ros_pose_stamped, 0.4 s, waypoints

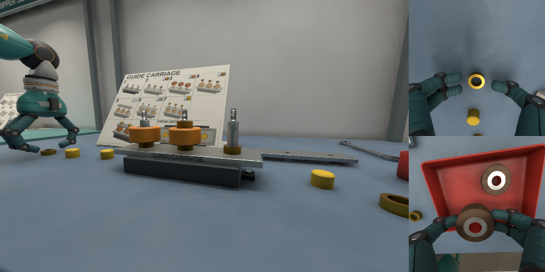R 403 -303 66, 0 0 -100, 1 -100 0, 50, tips 0 -37 135, 12 29 129, -12 31 130. L 430 520 12, -4 0 -100, 100 2 -4, 46, tips 0 32 130, 12 -31 130, -12 -31 130. Base. Camera 183 25 103, 95 27 -14, 27 -96 0
right_pose: {position: {x: 0.4031, y: -0.3028, z: 0.0660}, orientation: {x: 1.000, y: 0.004, z: -0.001, w: 0.002}}
right_gripper: {position: 0.0499}
right_thumb: {thumb_x: 0.0000, thumb_y: -0.0371, thumb_z: 0.1350}
right_index: {index_x: 0.0115, index_y: 0.0287, index_z: 0.1287}
right_middle: {middle_x: -0.0115, middle_y: 0.0311, middle_z: 0.1302}
left_pose: {position: {x: 0.4299, y: 0.5204, z: 0.0116}, orientation: {x: -0.701, y: -0.713, z: 0.016, w: 0.013}}
left_gripper: {position: 0.0457}
left_thumb: {thumb_x: 0.0000, thumb_y: 0.0319, thumb_z: 0.1297}
left_index: {index_x: 0.0115, index_y: -0.0310, index_z: 0.1303}
left_middle: {middle_x: -0.0115, middle_y: -0.0309, middle_z: 0.1304}
base: {forward: 0.0000, left: 0.0000, turn_left: 0.000}

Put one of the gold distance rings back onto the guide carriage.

right_pose: {position: {x: 0.4003, y: -0.3003, z: 0.0610}, orientation: {x: 1.000, y: -0.018, z: -0.001, w: 0.003}}
right_gripper: {position: 0.0350}
right_thumb: {thumb_x: 0.0000, thumb_y: -0.0262, thumb_z: 0.1320}
right_index: {index_x: 0.0115, index_y: 0.0216, index_z: 0.1266}
right_middle: {middle_x: -0.0115, middle_y: 0.0236, middle_z: 0.1280}
left_pose: {position: {x: 0.4296, y: 0.5213, z: 0.0007}, orientation: {x: -0.701, y: -0.712, z: 0.016, w: 0.013}}
left_gripper: {position: 0.0350}
left_thumb: {thumb_x: 0.0000, thumb_y: 0.0249, thumb_z: 0.1297}
left_index: {index_x: 0.0115, index_y: -0.0260, index_z: 0.1303}
left_middle: {middle_x: -0.0115, middle_y: -0.0259, middle_z: 0.1304}
base: {forward: 0.0000, left: 0.0004, turn_left: 0.000}
